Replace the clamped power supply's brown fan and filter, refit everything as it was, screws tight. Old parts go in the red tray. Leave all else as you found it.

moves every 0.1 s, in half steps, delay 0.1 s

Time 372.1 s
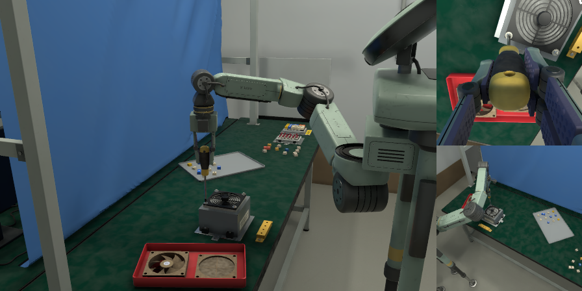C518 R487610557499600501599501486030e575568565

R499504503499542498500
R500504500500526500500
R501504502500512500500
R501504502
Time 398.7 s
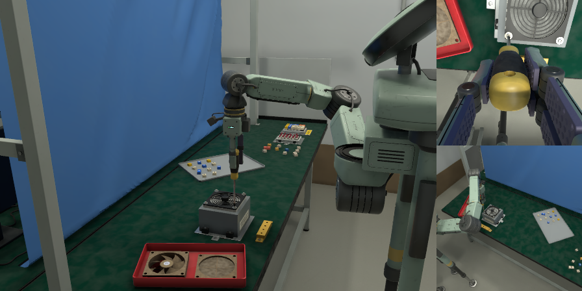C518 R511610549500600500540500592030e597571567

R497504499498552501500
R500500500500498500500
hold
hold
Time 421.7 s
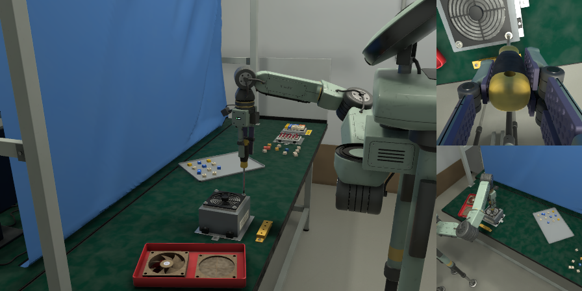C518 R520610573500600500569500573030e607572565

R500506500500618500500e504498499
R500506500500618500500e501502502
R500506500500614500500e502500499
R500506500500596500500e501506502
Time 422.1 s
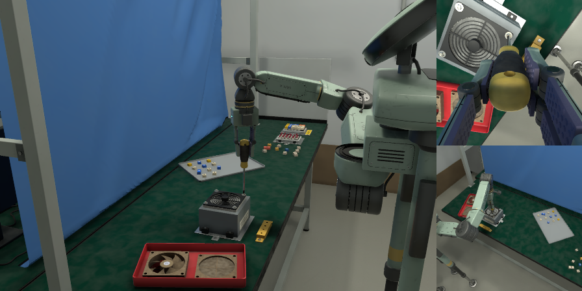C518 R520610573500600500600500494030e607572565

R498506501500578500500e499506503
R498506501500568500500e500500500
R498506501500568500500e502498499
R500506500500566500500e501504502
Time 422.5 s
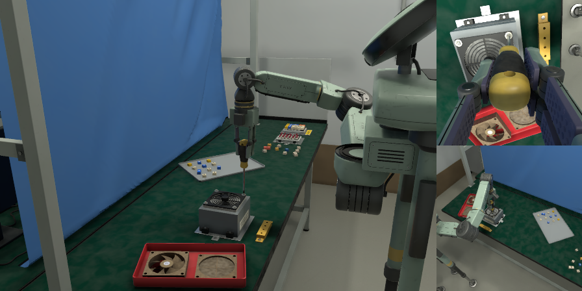C518 R520610573500600500581500441030e607572565

R500506500500566500500e501504502
R500506500500564500500e498502501
R501506502500562500500
R501506502500540500500
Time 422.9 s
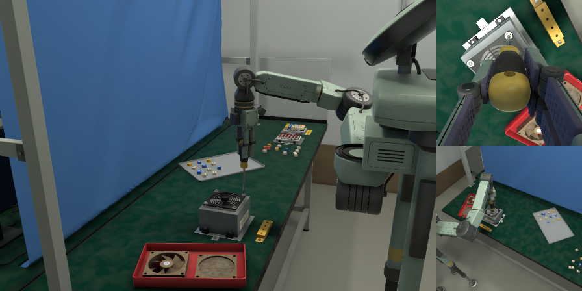C518 R520610573500600500545500411030e607571565

hold
hold
hold
R498500501e496510506
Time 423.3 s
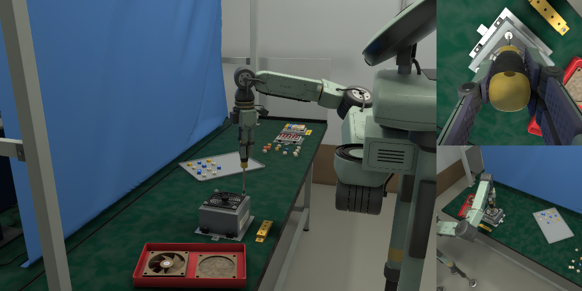C518 R520610573500600500534500406030e607570565

R500494500501494497500e492516509
R500494500502456499500e490526514
R500496500500414500500
R500498500500390500500e494526513
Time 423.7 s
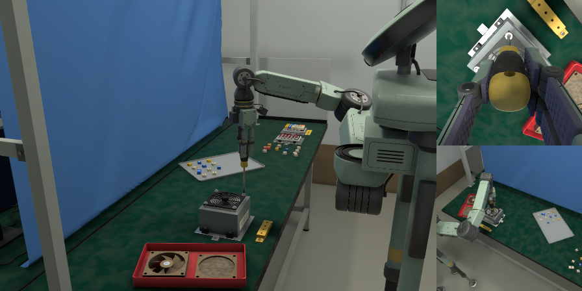C518 R520609573500600501553500415030e605576567

R501500502500386500500e502500499
R502500499500390500500e502500499
R502500499500390500500e503494497
R500500500500386500500e502498499
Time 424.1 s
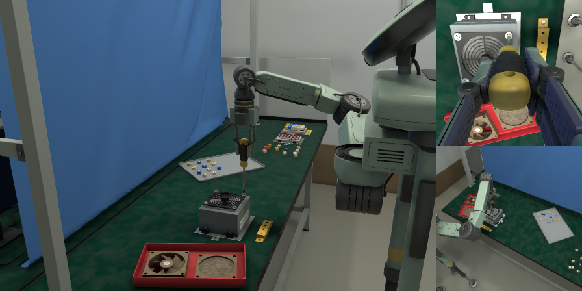C518 R520609573500600500599500483030e606576567

R501498502500390500500e501494497
R500498500500390500500e500502500
R500500500500390500500e500500500
R500500500500388500500e499504503
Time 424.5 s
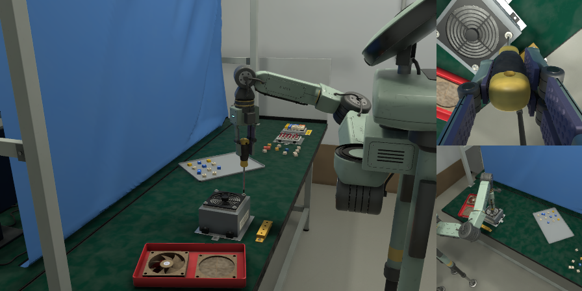C518 R520609573500600500580500560030e606576567

R501500502500386500500e500498500
R498500501500388500500e498502501
R498500501500388500500e499496498
R498500501500390500500e498502501
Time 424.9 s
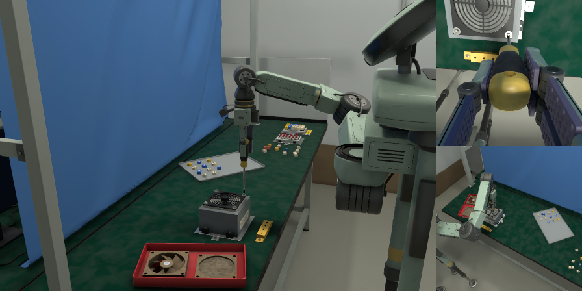C518 R520609573500600500508500600030e605576568

R501500502500398500500e500498500
R500506500500434500500
R500510500500482500500
R502508499500544500500
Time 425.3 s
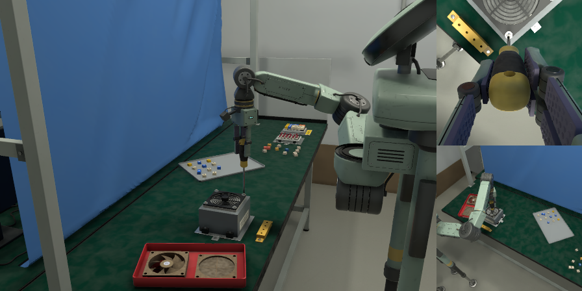C518 R520610573500600500451500587030e606577568

R502508499499590498500
R500506500499594498500e506476487
R500508500499582498500e504488492
R500508500500574500500e502500499
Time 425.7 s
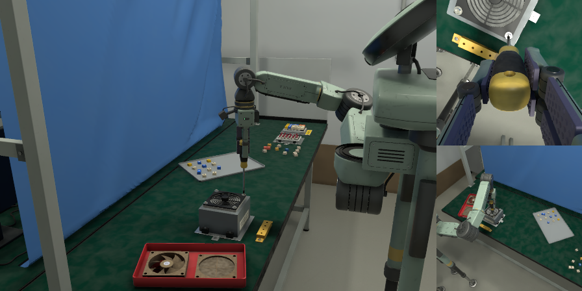C518 R520610573500600500504500600030e607572565

R502508499500574500500e503508503
R500508500500572500500e502500499
R500508500498572501500e502500499
R500508500498574501500e501504502
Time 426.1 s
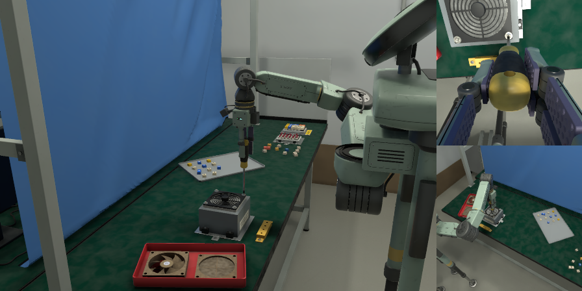C518 R520610573500600500554500584030e607572565

R500508500500572500500e501504502
R500508500499572498500e501504502
R500508500500570500500e501506502
R500500500500484500500e500500500
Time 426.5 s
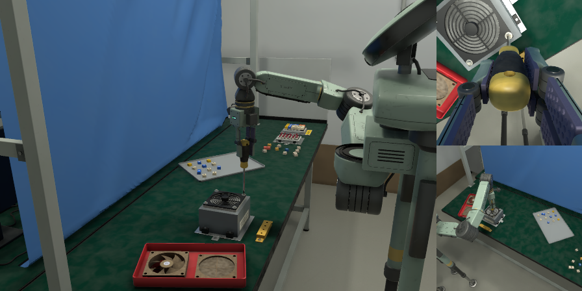C518 R520610573500600500588500547030e607572565

hold
hold
hold
hold
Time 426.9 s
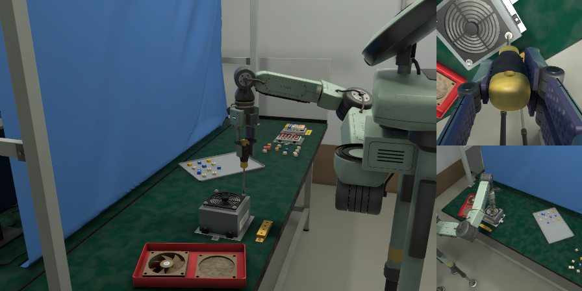C518 R520610573500600501581500558030e607572565

R500502500500528500500e500500500
R500504500500558500500e499508504
R500504500500570500500
R498504501497572499500e502500499
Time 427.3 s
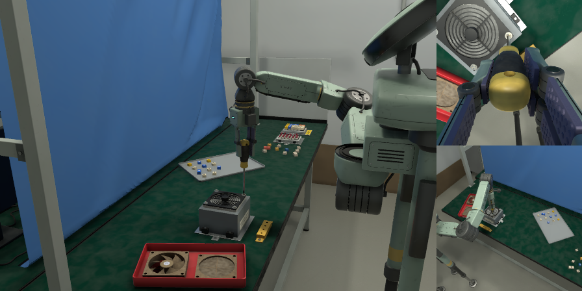C518 R520610573500600501594500535030e607572565

R498504501498570501500e497512505
R500504500500564500500
R500504500500554500500
R500504500500542500500e501504502
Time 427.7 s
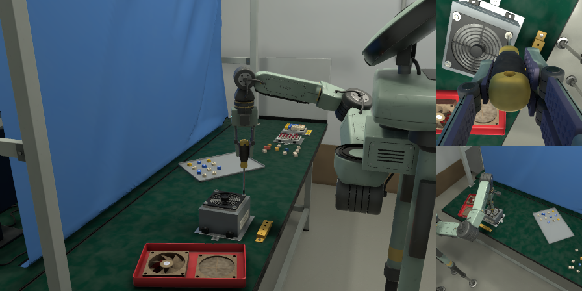C518 R520610573500600500599500489030e607571565

R501504502498526501500
hold
hold
R500504500500506500500
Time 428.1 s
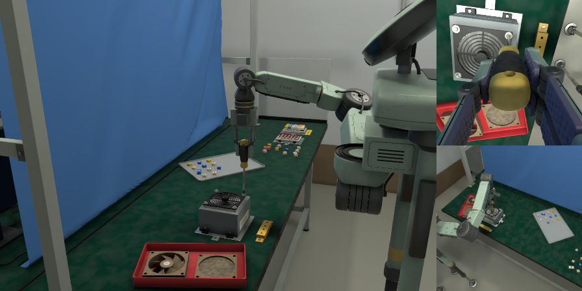C518 R520610573500600500597500476030e607573566

hold
hold
R498502501500496500500
R498498501500490500500
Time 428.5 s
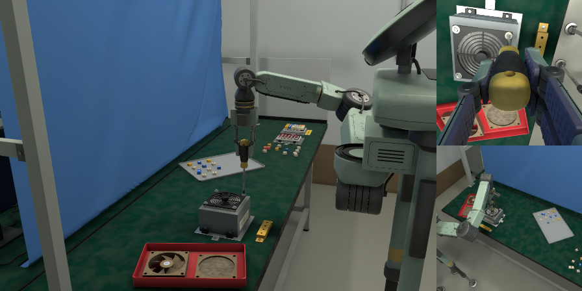C518 R520610573500600500597500476030e607573566

R500486500500490500500
R500470500
R500462500
R500464500e488500502
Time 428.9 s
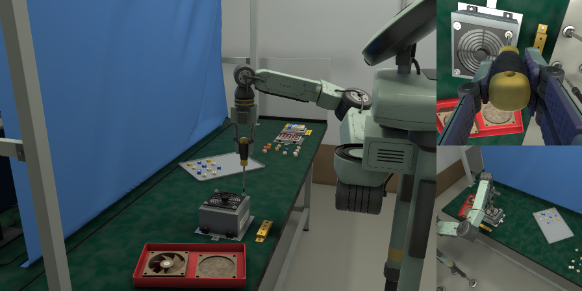C518 R520606573500600500598500481030e606571565

R500478500e489508506
hold
hold
hold
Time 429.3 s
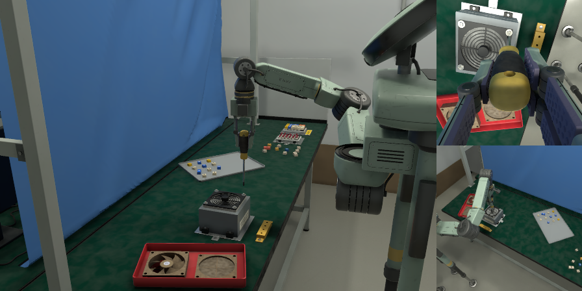C518 R520602573500600500598500481030e605572566

hold
hold
Re494516508
Re490528514
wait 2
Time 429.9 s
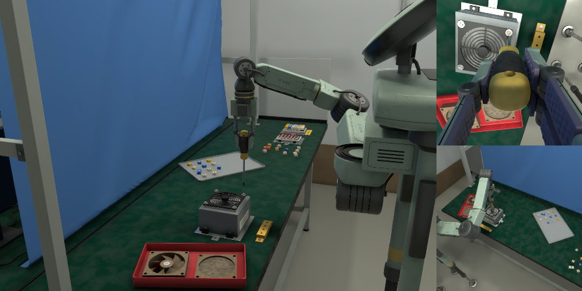C518 R520602573500600500598500481030e603575568

hold
hold
B500497500
B500493500
B499490500
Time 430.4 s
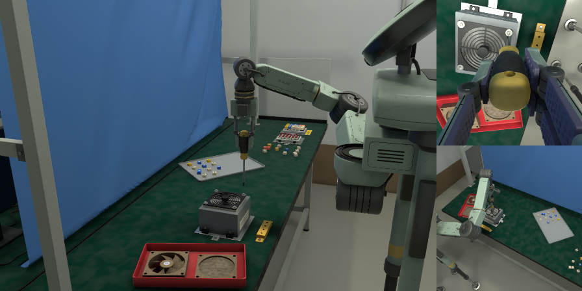C518 R520602573500600500598500481030e604575569

B499486500
B499483500
B499479500
B499476500
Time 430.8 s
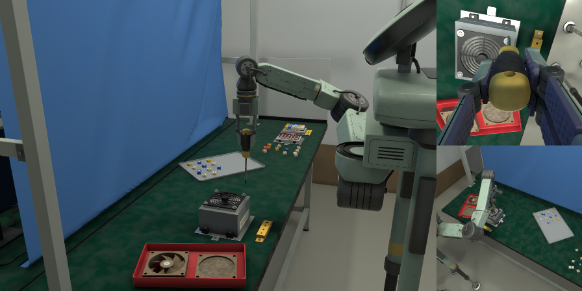C518 R523602579500600500598500481030e607575575

B499472500
B499469500
B498467500
B498464500
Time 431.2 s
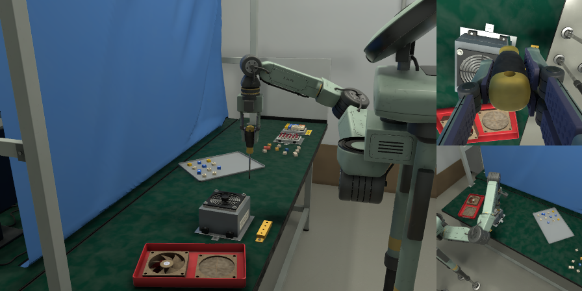C518 R527602591500600500598500481030e611575587

B498462500
B498461499
B498460499
B498457500
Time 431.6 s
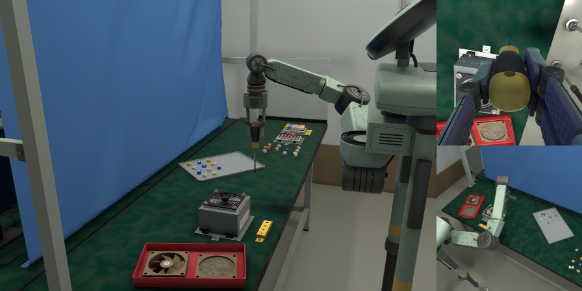C518 R534602606500600500598500481030e618575603

B498456500
B498455500
B498455500
B498455500
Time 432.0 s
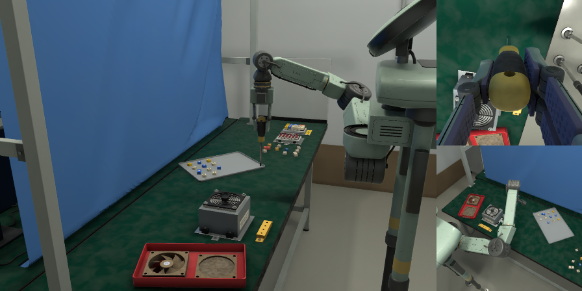C518 R541602624500600500598500481030e625575621

B498455500
B498455500
B498457500
B498458500
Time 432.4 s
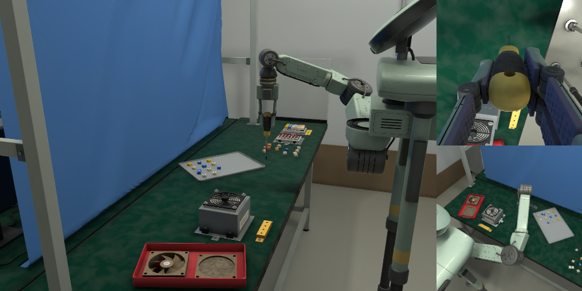C518 R548602642500600500598500481030e633575639

B498460500
B498461499
B498463499
B498466500
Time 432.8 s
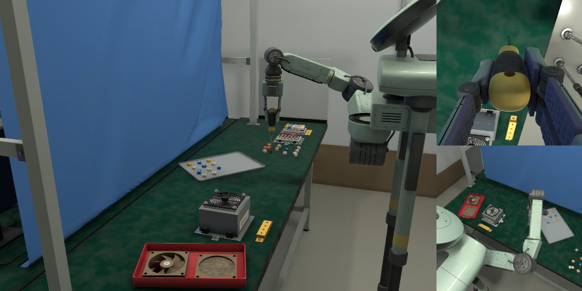C518 R555602658500600500598500481030e639575655

B498469500
B499471500
B499473500
B499476500
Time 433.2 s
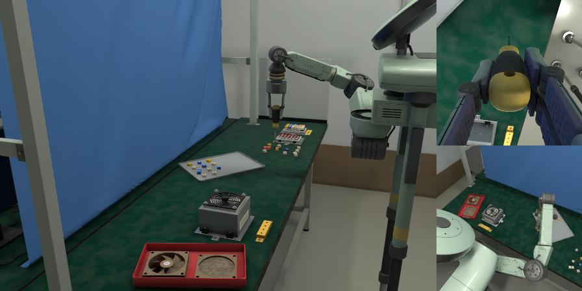C518 R560602671500600500598500481030e644575667

B499481500
B499485500
B499488500
B500491500
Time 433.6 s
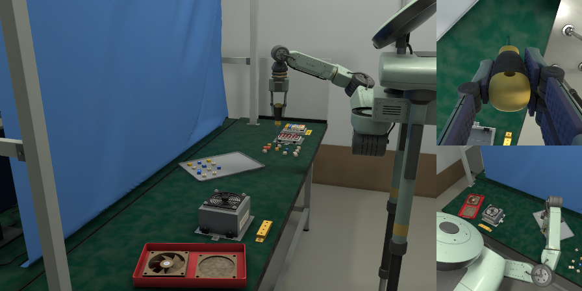C518 R563602678500600500598500481030e647575673

B500495500
hold
hold
hold
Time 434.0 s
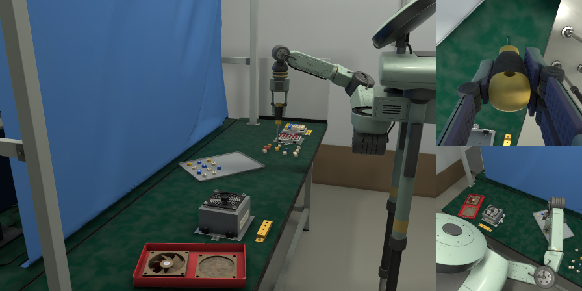C518 R564602680500600500598500481030e647575674

hold
R499486503500498500500e499480492
R497476509500492500500e498472488
R489490537501470502500e492490496
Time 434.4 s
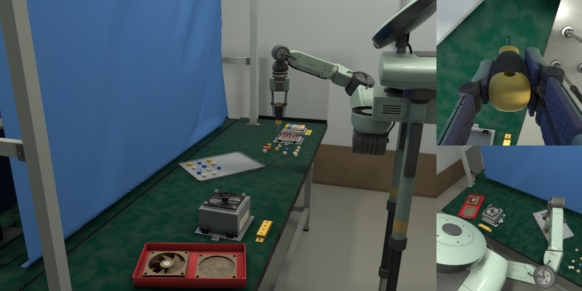C518 R564600680500600500598500482030e647572673

R481516570502444506500e484524514
R474540593503426508500e484530516
R472554604505418509500e482532515
R470558607509414509500
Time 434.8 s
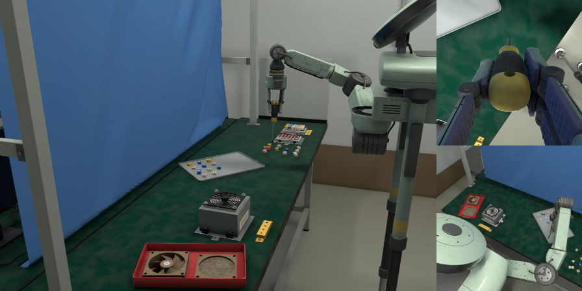C518 R559605696496600500597504525030e643577676

R469564609512414511500
R469570609511414509500
R470572607513416508500
R472572598513422508500
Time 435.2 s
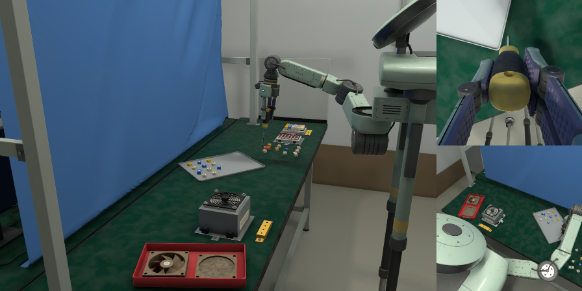C518 R553619719489599501563506578030e635588680

R476574592513426508500
R480562568513446506500
R489546542509468503500
R494524521505484503500
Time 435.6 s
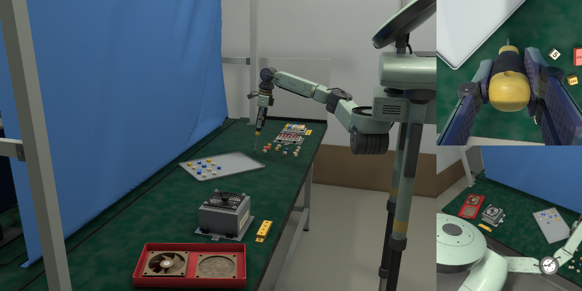C518 R548633736483599502521501598030e627596681

R498508507503494501500
hold
hold
hold
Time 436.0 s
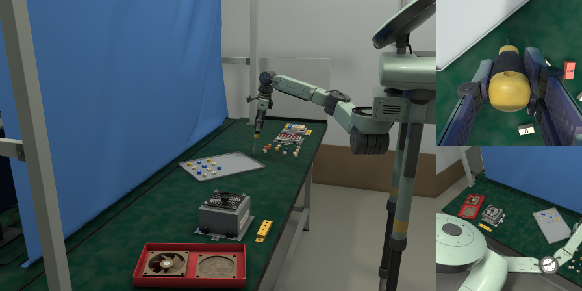C518 R548635737483598503516499599030e627596681

R500508500500500500508
R504514499
R518516496499500498500
R534512495499500496500
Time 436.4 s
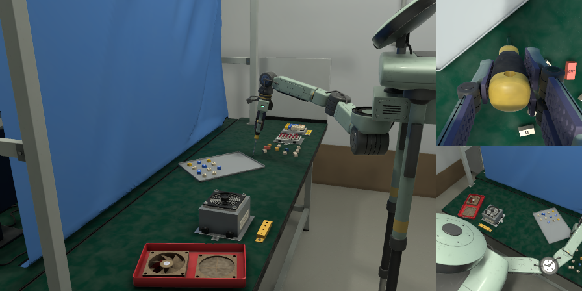C518 R549637737483598503516499599031e629597681

R550522492497500492500
R562532490497502491500
R570544489497500491500
R570554489497500491500
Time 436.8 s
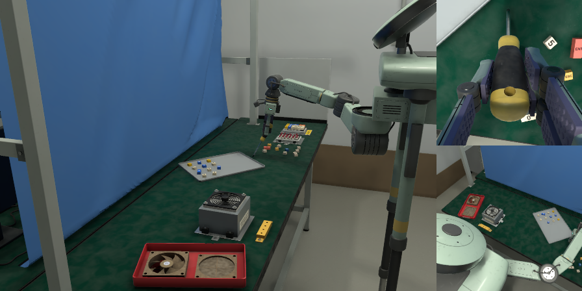C518 R562643735488599502516500599031e640600681

R566564489496500489500
R559572489496500489500
R546576491499500490500
R536578494499500490500
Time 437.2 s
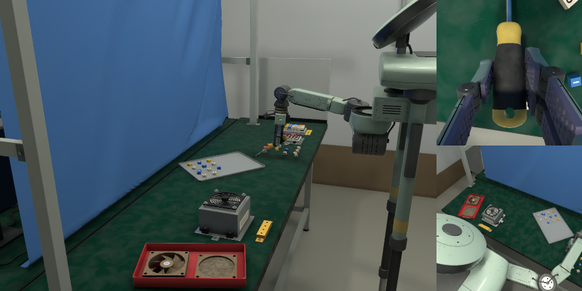C518 R574658733496600501516500599031e650607680

R524566496497500492500
R516552497498500494500
R506524498501500496500
hold
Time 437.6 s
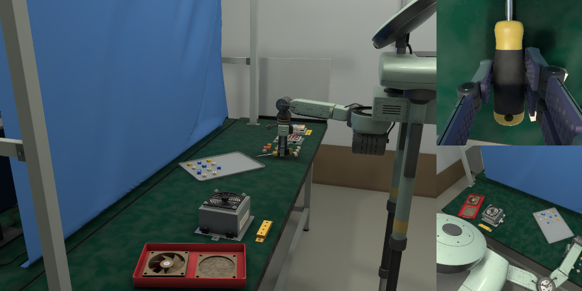C518 R578669732499600500516500599031e652611680

hold
R501500502
R503506501
R502510499
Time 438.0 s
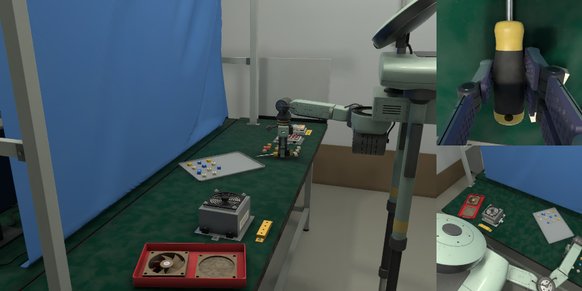C518 R578669732500600500516500599031e652611680

R502512499
R502510499
R503510501
R503512501
